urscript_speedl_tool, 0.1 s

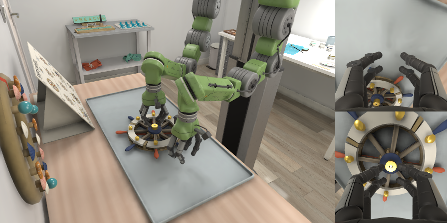R -44 569 818, 0 100 0, -96 0 -27, 27, tips 18 -22 147, 18 21 146, -18 20 147, -18 -19 147. L 71 558 611, 0 100 0, -71 0 -70, 40, tips 19 28 147, 18 -28 147, -18 -28 146, -18 28 146. Base. Camera 630, 1 54 84, 100 -3 0

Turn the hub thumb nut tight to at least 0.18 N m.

speedl(in_tool([0.009, 0.032, 0.002, 0.01, 0.01, -2.09]), a=5) # right
rq_move(203) # right
set_thumb([0.002, 0.010, 0.004]) # right
set_index([0.000, -0.010, 0.002]) # right
set_middle([0.000, 0.000, 0.000]) # right
set_ring([0.000, 0.000, 0.000]) # right
speedl(in_tool([0.000, 0.000, 0.000, 0.00, 0.00, 0.00]), a=5) # left
rq_move(174) # left
set_thumb([0.000, 0.000, 0.000]) # left
set_index([0.000, 0.000, 0.000]) # left
set_middle([0.000, 0.000, 0.000]) # left
set_ring([0.000, 0.000, 0.000]) # left
set_base([0.000, 0.000, 0.00])
